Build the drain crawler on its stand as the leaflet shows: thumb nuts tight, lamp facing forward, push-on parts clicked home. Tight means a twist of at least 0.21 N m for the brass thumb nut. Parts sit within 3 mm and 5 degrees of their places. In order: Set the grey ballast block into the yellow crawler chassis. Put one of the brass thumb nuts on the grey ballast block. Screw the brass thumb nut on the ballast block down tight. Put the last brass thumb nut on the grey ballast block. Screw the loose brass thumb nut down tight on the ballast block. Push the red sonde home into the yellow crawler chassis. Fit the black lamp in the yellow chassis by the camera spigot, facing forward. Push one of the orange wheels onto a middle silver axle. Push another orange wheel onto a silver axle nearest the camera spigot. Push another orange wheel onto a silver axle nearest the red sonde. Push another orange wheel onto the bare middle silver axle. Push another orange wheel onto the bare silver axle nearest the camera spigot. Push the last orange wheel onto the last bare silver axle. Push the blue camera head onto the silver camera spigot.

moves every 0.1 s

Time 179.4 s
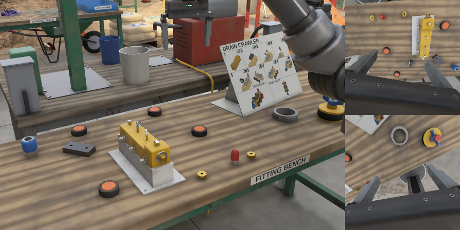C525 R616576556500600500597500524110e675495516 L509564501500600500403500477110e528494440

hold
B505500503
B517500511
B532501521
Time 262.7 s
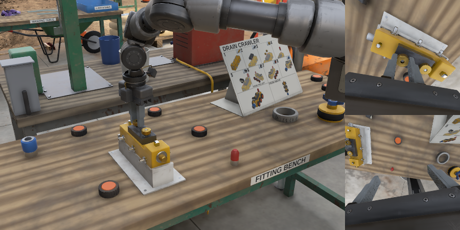C525 R538553538500600500560500580110e608471544 L471623498500600500567500426025e501528450

hold
hold
L500500500500500500500
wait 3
L500500500500499500513
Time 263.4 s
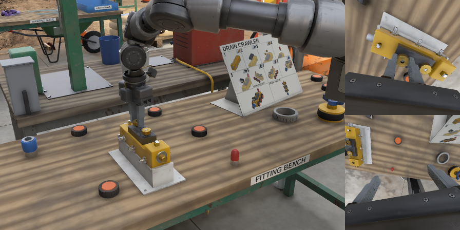C525 R538553538500600500560500580110e608471544 L471623498500600500567500426025e501527450

hold
hold
hold
hold
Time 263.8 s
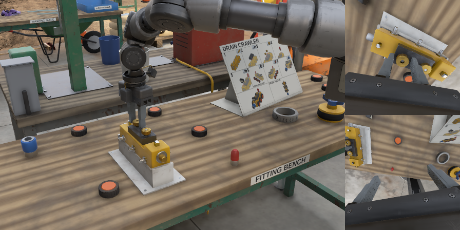C525 R538553538500600500560500580110e608471544 L471623498500600500567500426038e501528450

hold
L501500500500491500500
L501500500500471500500
L500501500500452500500
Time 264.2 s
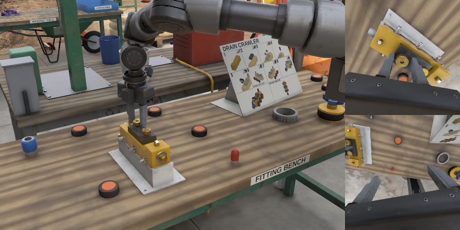C525 R538553538500600500560500580110e608471544 L472623498500600500584500446038e501529450

L500501499500444500500
L501500499500442500500
L501500500500442500500
L500500500500442500500e500506501
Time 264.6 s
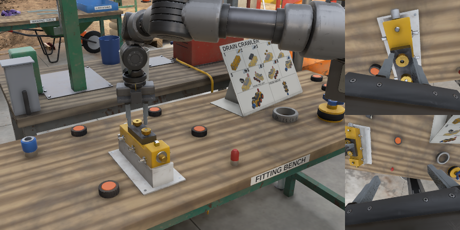C525 R538553538500600500560500580110e608471544 L472623498500600500597500523038e500533448

L500500500499442500500
L500499501500442500500e500500500
L501500500500442500500
L500500499500443500500e500497499
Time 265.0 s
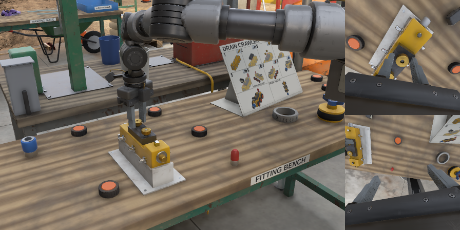C525 R538553538500600500560500580110e608472544 L472623498500600500551500586038e500535448

L500500500500442500500
L500499500500442500500e501496502
L501500500500442500500
L501499500499442500500e500499501
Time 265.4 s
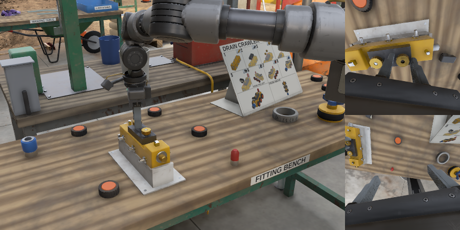C525 R538553538500600500560500580110e608472544 L472623498500600500473500596038e500534448

L501500500499443500500e500498501
L500500501500443500500
L500500500500442500500e500501500
L500500500500442500500e500499500
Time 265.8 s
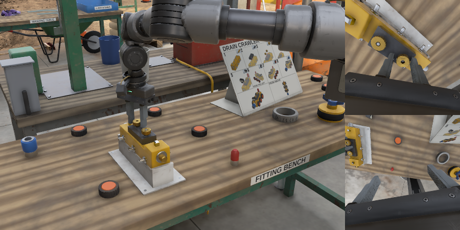C525 R538553538500600500560500580110e608472544 L471623498500600500412500548038e500535448

L500500500500442500500e500498500
L501500500500443500500e500501500
L500499500500443500500e500500500
L500500500500442500500e500501500
